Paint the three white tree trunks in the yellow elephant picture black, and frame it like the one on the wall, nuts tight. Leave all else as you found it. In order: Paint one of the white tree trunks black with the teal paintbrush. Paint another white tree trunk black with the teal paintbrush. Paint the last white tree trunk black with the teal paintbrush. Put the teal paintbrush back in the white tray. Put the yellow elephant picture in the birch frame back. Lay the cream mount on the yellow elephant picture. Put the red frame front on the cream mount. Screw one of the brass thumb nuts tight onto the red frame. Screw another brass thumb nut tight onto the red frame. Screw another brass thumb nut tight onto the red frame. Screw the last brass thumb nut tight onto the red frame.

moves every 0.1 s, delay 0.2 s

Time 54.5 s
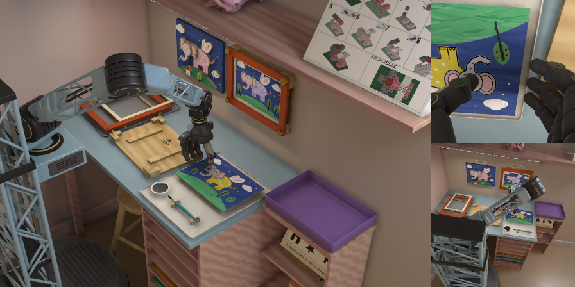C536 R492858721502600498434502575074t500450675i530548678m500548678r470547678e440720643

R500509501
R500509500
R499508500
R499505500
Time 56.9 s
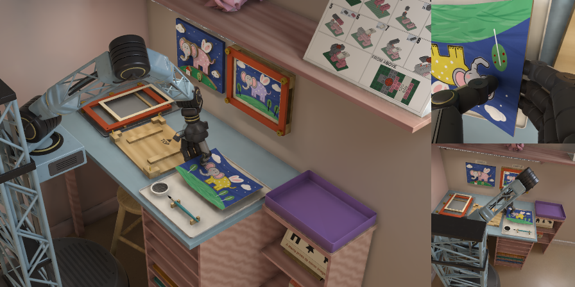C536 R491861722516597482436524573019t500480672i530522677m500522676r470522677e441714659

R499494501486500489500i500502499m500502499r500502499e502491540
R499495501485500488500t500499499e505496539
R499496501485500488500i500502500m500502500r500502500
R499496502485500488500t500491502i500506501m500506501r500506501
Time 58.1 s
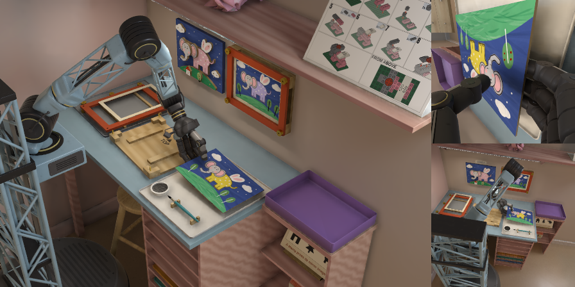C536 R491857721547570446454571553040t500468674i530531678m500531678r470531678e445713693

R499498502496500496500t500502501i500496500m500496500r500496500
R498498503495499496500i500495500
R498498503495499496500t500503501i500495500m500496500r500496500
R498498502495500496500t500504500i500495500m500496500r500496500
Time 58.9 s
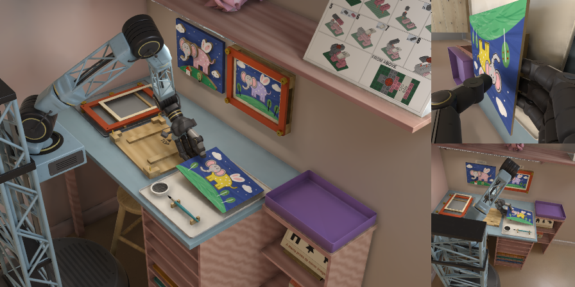C536 R490855722553559439461581545030t500472676i530524678m500525678r470525678e446716702

R499499502495500496500t500504500i500495500m500496500r500496500e505511512
R499499502495500496500t500504500i500494499m500496500r500496500
R499499501495500496500t500504500i500494499m500496500r500496500
R498499502495500495500t500504500i500495500m500496500r500496500
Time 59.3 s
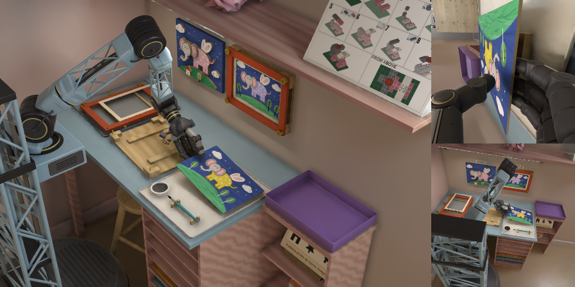C536 R489854723557551435466586538021t500476676i530518678m500520678r470520678e448719708

R499499501495500495500t500504500i500496500m500496500r500496500
R499500501495500496500t500504500i500496500m500496500r500496500
R499500501495500497500t500504500i500495500m500496500r500496500
R499500501497500498500t500504500i500495500m500496500r500496500
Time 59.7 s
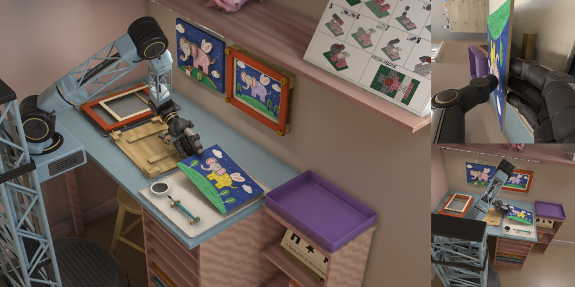C536 R489854723560542432472591532012t500481676i530513678m500516678r470516678e449723714

Rt500504500i500496500m500496500r500496500
Rt500504500i500499500m500496500r500496500
Rt500499500m500496500r500495500
R500498500t500501500i500498499m500501500r500499500
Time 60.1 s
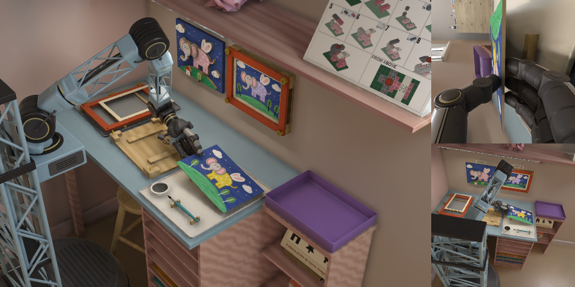C536 R489854723561538431475592529003t500485676i530508678m500511678r470512678e449725717

R500487500501500501500t500508497i500494498m500498499r500498499
R500474500502500502500t500516493i500491496m500494497r500496497e487475486
R500468500503500503500t500519491i500489495m500491496r500492496e483470481
R501468499503500503500r500491496e480469482
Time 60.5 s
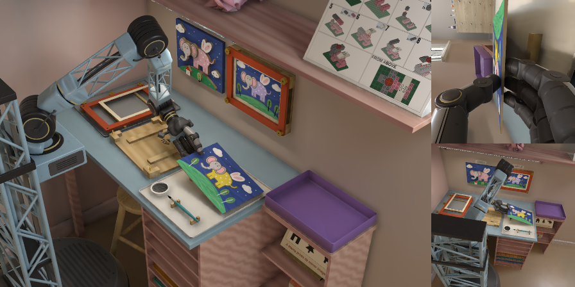C536 R489850724561540431474592530001t500486676i530508678m500510678r470510678e448723717

R500469500503500502500r500490496e479470484
R500468499503501502500e478471484
R501468499503501503500e477472485
R501469500503500503500e476473485
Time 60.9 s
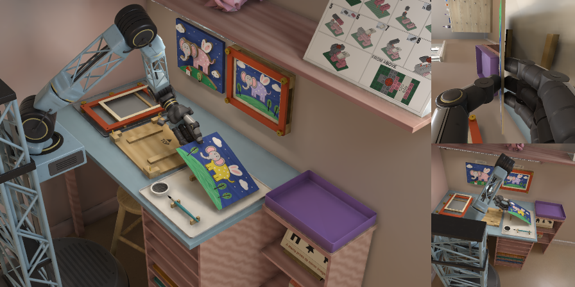C536 R489837724559545433470589534000t500487675i530507678m500509677r470510678e440710709

R500469500503500502500e475474486
R499470501503500502500e475476488
R494475505502500502500e479482493
R488482511e486488501
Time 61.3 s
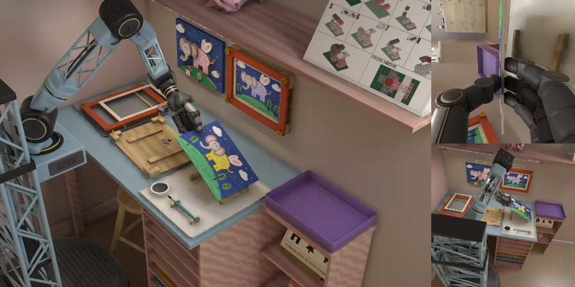C536 R489823724557551435467586538000t500487675i530507678m500509677r470510678e430698702

R481491520499501501500e494497512
R474499527497501500500e501503521
R470503530496501500500e505509526
R469504531496501500500e506510527
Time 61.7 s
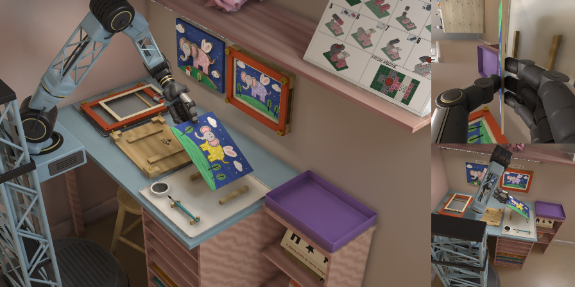C536 R482817730556552435465585539000t500487675i530507678m500509677r470510678e423692702

R469505531497501500500e506511529
R469505531497500499500e505512530
R468504531496500499500e505513531
R468504531496501500500e504514532
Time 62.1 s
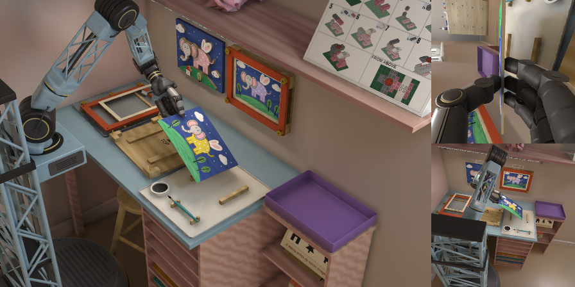C536 R469819742556548433466587534000t500487675i530507678m500509677r470510678e424696713

R469505531497501500500e503515532
R469505531497501500500e501515532
R469504531496501500500e500516533
R469504531496501500500e498516534
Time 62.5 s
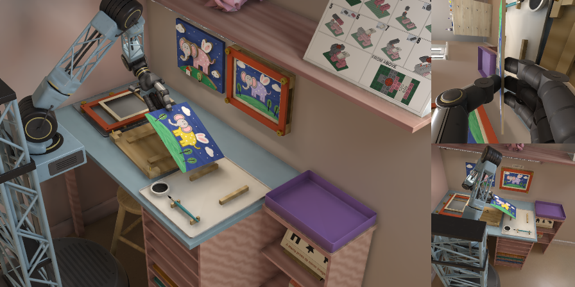C536 R454820755556545430467589530000t500487675i530507678m500509677r470510678e426701727

R469504530496501499500e497517534
R469504530497500499500e496517533
R469505531497500500500e494518533
R469505531496501500500e492518534
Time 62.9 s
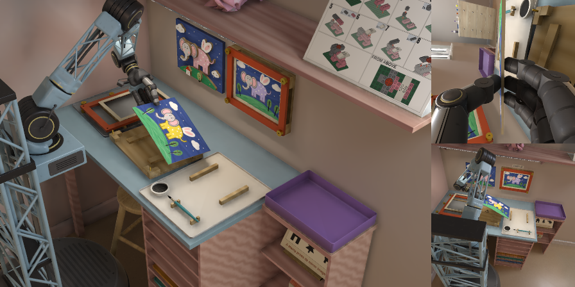C536 R441822768556540427468591526000t500487675i530507678m500509677r470510678e424708741

R469504531496501500500e491519534
R470505529497500500500
R477508521498500500500e485512528
R486511514498500499500e480505524
